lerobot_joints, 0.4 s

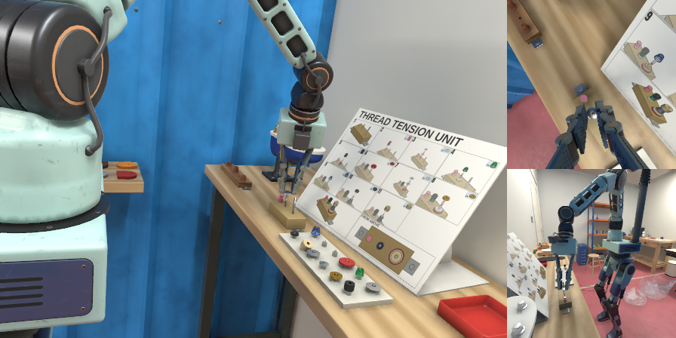R joints -55 48 -31 92 57 41 102, 516 389 84, 12 32 -94, 94 -33 0, 16. Torso joints 423. Base. Camera 84 -463 372, 36 90 -27, 93 -33 12
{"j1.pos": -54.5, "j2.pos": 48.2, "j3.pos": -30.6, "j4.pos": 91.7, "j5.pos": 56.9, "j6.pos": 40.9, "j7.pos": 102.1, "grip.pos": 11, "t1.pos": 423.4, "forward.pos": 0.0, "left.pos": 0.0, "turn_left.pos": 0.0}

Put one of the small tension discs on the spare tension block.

{"j1.pos": -54.5, "j2.pos": 48.3, "j3.pos": -30.4, "j4.pos": 91.9, "j5.pos": 57.0, "j6.pos": 40.7, "j7.pos": 101.9, "grip.pos": 0, "t1.pos": 423.3, "forward.pos": -0.1, "left.pos": 0.1, "turn_left.pos": 0.0}
